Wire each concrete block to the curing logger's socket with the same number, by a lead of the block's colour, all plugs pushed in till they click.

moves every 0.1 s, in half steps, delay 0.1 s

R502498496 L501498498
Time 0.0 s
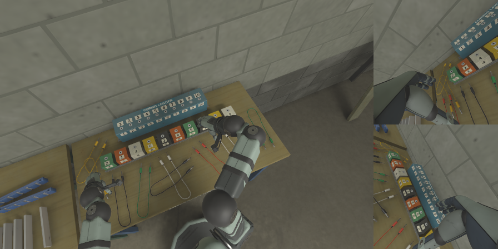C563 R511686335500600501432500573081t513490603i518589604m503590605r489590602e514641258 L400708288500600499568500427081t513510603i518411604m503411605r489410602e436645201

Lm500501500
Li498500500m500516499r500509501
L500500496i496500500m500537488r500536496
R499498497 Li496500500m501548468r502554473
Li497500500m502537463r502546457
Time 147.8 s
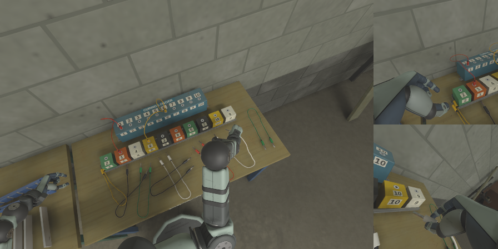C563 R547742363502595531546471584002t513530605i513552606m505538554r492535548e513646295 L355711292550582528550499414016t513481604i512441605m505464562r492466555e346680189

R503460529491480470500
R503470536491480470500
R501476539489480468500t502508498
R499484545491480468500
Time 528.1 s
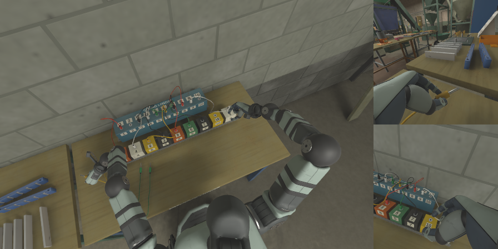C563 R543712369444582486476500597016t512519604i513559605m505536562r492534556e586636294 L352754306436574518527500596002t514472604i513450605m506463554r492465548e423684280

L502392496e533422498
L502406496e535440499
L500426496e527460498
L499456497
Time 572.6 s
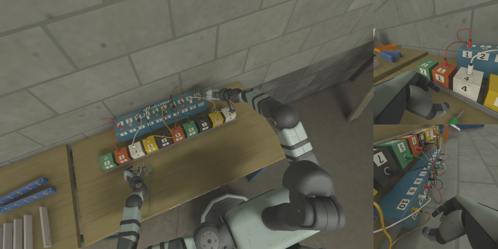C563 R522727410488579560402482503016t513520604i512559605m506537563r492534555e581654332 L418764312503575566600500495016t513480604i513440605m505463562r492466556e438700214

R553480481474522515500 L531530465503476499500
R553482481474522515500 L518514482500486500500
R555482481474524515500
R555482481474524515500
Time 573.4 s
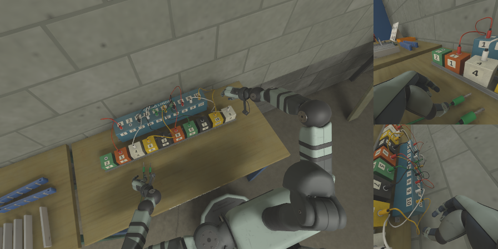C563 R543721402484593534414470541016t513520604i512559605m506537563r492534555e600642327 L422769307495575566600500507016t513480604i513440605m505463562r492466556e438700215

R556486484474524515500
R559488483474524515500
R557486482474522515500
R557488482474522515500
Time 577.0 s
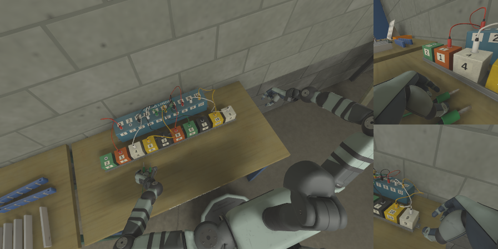C563 R587713389444582486476500597016t513520604i512559605m506537563r492534555e637639313 L422778317495575566600500507016t513480604i513440605m505463562r492466556e435703230

L501502498
Lt499500500i499501500
hold
Lt499499500i499502500
L501504498t499496500i500505500
hold
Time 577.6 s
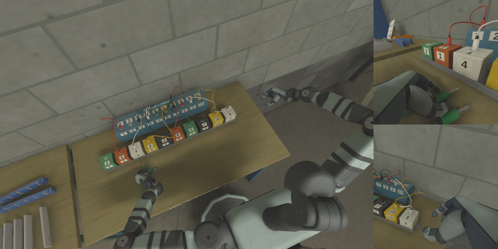C563 R587713389444582486476500597016t513520604i512559605m506537563r492534555e637639313 L422778318495574567600501507015t513480604i513441606m505463562r492466556e435703230

Lt499496500i500506500
Lt499496500i500506500
Lt499496500i500507499
Lt499496500i500508499
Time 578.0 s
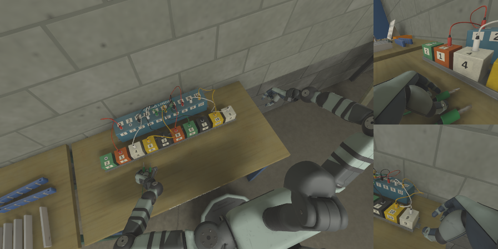C563 R587713389444582486476500597016t513520604i512559605m506537563r492534555e637639313 L422778318495574567600501507007t513475605i513447606m505463562r492466556e435703230

Lt499496500i500508499
Lt499496500
Lt499498499i500502499
Lt499492497i501507497m500500499r500500498
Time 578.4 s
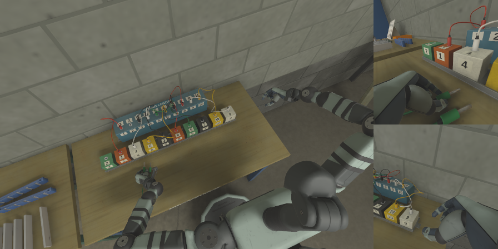C563 R587713389444582486476500597016t513520604i512559605m506537563r492534555e637639313 L422778318495574567600500507005t514474605i513450606m505463562r492466556e435703230

Lt500487495i502513495m500500497
Lt500485495i502514495r500500497
L501502498m500500497
L501498498m500500497r500500498
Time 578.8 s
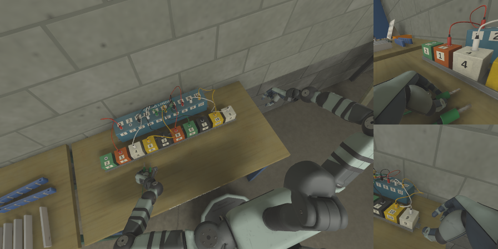C563 R587713389444582486476500597016t513520604i512559605m506537563r492534555e637639313 L422778318495574567600500507003t514473604i513451605m505463560r492466553e435703230

L501492498r500500498
L501482498m500500497r500500498
L501472498t501491498i502509497r500500498
L499466497t501495499i501505498m500500497r500500498
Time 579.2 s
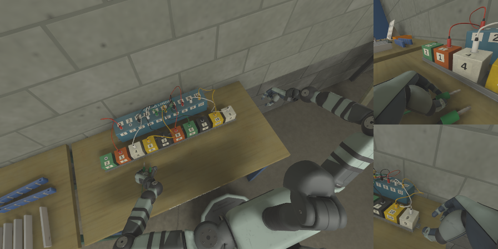C563 R587713389444582486476500597016t513520604i512559605m506537563r492534555e637639313 L422776318495575566600500507003t513473604i513451605m505463557r492466551e435702229

L498460499r500500498
L495456502491506505500t501494498r500499498
L491450505482512512500
L487448505474516515500
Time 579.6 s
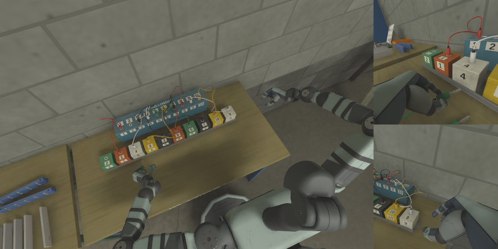C563 R587713389444582486476500597016t513520604i512559605m506537563r492534555e637639313 L420765318495580560600506501004t513473604i513451605m506463555r492465548e435700227

L485448505472518516500
L482450506469518518500
L480452507468518519500
L479454509470520520500
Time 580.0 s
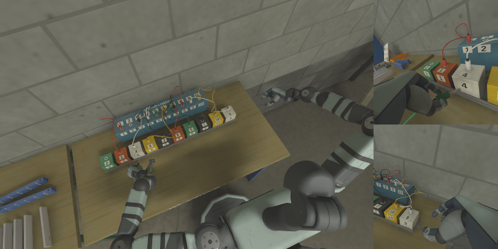C563 R587713389444582486476500597016t513520604i512559605m506537563r492534555e637639313 L416755320491590542597517484004t513473604i513451605m506463555r492465548e434696231

L475454509471520518500
L474456511471520518500
L471458512471518518500
L469462511471518518500
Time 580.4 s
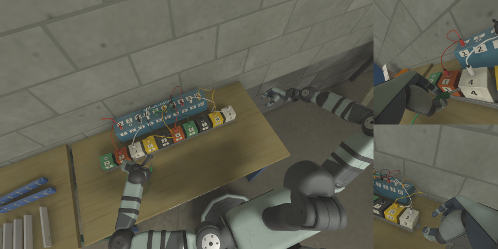C563 R587713389444582486476500597016t513520604i512559605m506537563r492534555e637639313 L410747322483596524591524467004t513473604i513451605m506463555r492465548e434692236

L467464512469520518500
L464466513470520520500
L464470513470518520500t501493498i501506498
L462474513471518518500t501494499e503492529
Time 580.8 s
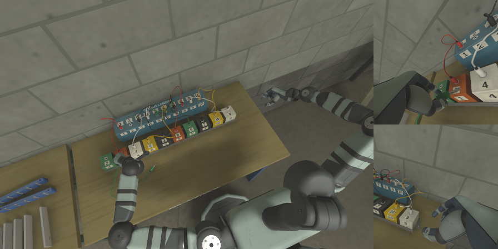C563 R587713389444582486476500597016t513520604i512559605m506537563r492534555e637639313 L403741324474596508583527450004t513473604i513451605m506463555r492465548e435688242

L462474515471520518500
L460480514471520518500
L457480515470520520500t501492498i501507498
L456484517470520520500t501493498i501506499
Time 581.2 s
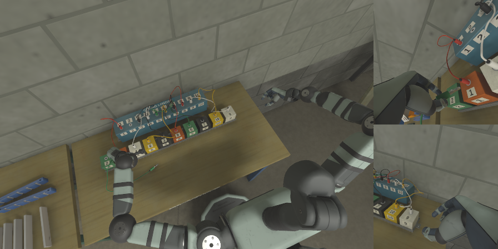C563 R587713389444582486476500597016t513520604i512559605m506537563r492534555e637639313 L393737327461592492571524434004t514473605i514451605m506463555r492465548e436686248

L457490515471520518500t501491497i501507498m500499499r500499499
L455496514471520518500t501490497i501509497
L455500514473520519500t501492498i501508497m500499499
L457508515472520521500t500491497i501510496m500500499
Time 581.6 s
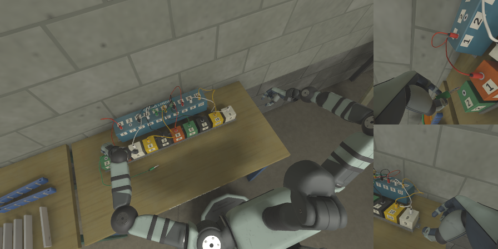C563 R587713389444582486476500597016t513520604i512559605m506537563r492534555e637639313 L382736330446581479556515419004t514473604i513451605m506462554r492464547e437685254

L460516514470520520500t500492497i501508497
L462526513471518518500t500490497i501509497
L469532511471518518500t501489496i502510496
L478536506473518517500t500490497i501509497
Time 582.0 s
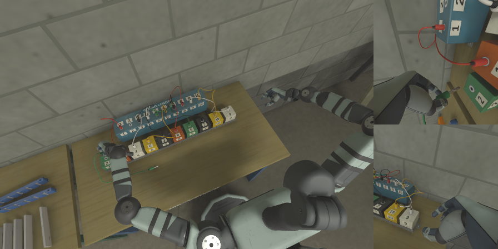C563 R587713389444582486476500597016t513520604i512559605m506537563r492534555e637639313 L374740333434569471544505411003t514473604i513451605m506462553r492464547e439686261

L488536504479514513500t500494499i501505499
L496528500491508507500m500500501
L499522497i501506498
Lr500500501
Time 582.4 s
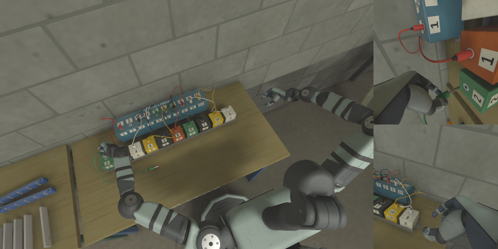C563 R587713389444582486476500597016t513520604i512559605m506537563r492534555e637639313 L372747333428562470538499407004t514473605i513451605m506462554r492464547e440688264

L502502496500500500500
hold
L503498499
hold
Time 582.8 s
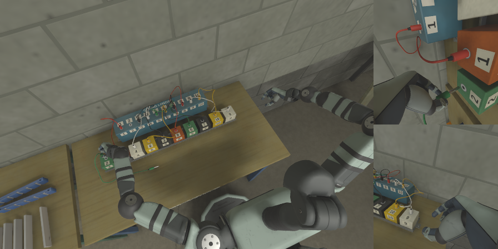C563 R587713389444582486476500597016t513520604i512559605m506537563r492534555e637639313 L372747333428562470538498407004t514473605i513451605m506462554r492464548e440689264

L501498498498500499500
L499502497493500501500
L499506497488500504500
L501506498490500503500
L501504498
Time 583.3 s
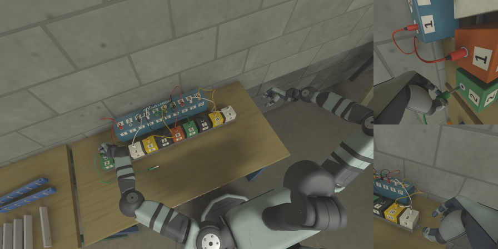C563 R587713389444582486476500597016t513520604i512559605m506537563r492534555e637639313 L372748333427560466538493408004t514473605i513451605m506462554r492464548e441689267

L501504498
L502506496
L503508499
L501506498e498514506
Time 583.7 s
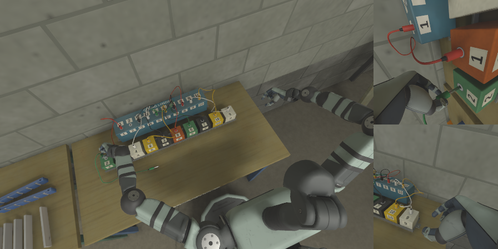C563 R587713389444582486476500597016t513520604i512559605m506537563r492534555e637639313 L372750333427559466538493408004t514473605i513451605m506462554r492464548e441690267

L503504499
L502500496
hold
hold
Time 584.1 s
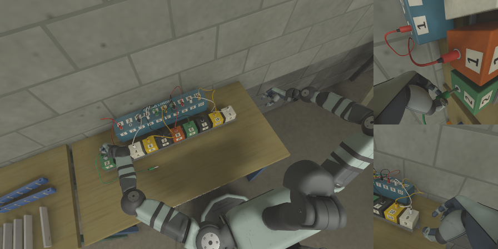C563 R587713389444582486476500597016t513520604i512559605m506537563r492534555e637639313 L372751333427559466538493408004t514473605i513451605m506462554r492464548e441691267

hold
Lt499494498
Lt499492498i501507498
L502500496502500501500t499492497i501508497r500500499
L502506496504500502500t499491497i501509497m500500499
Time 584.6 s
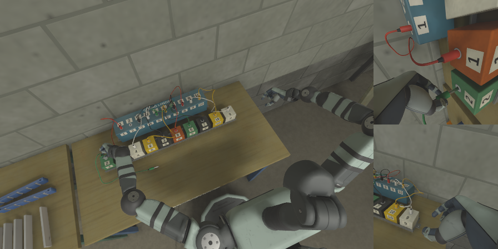C563 R587713389444582486476500597016t513520604i512559605m506537563r492534555e637639313 L372751333427559466538493408004t514473605i513451605m506462554r492464548e440691267

L502512496t500491497
L502514496
L501514498
L502516496t501490497i502510497
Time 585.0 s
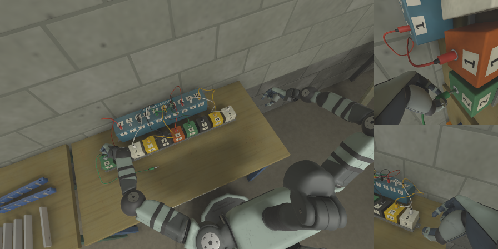C563 R587713389444582486476500597016t513520604i512559605m506537563r492534555e637639313 L372753333427560467538495408003t513472604i513451605m506462553r492464547e440692267

L500518496t502488496i502512496
L500514496t502486496i502514495
L500508496t502485495i503516494
Lt503483494i503517493
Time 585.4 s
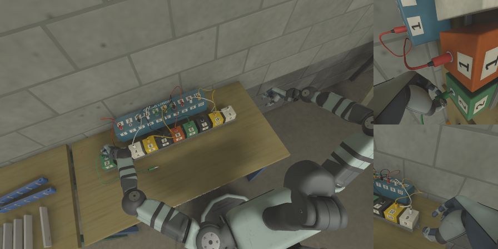C563 R587713389444582486476500597016t513520604i512559605m506537563r492534555e637639313 L372755333427559467538495408003t512472604i513451605m506462553r492464547e440693267

Lt503481493i503519492
Li503519492
L500504496t502491497i501510496
L500502496t500501500i496501499
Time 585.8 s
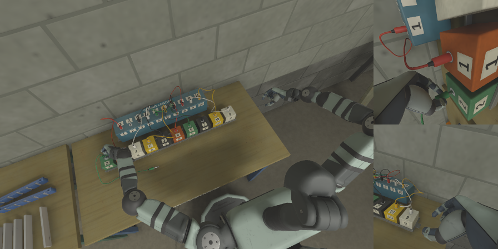C563 R587713389444582486476500597016t513520604i512559605m506537563r492534555e637639313 L372755333427559467538495408002t513472604i518452605m506462553r492464547e440693267

L500498494i497499500
Li499499500
R502498496 L498486495505500498500t501500500i499499500
L493466495513500495500t500501500i499499500
